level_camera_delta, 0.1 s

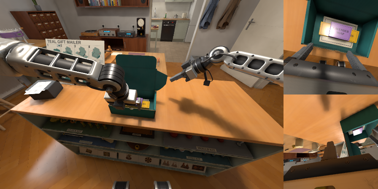R 167 281 435, -63 71 32, -47 -1 -88, 0. L -71 335 291, 5 94 34, 99 0 -14, 110. Base. Head 0 42. Camera 414, 0 67 74, 100 0 0

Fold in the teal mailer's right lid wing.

R499499500501500500500 L500509499500500500501 B500500500 E501499
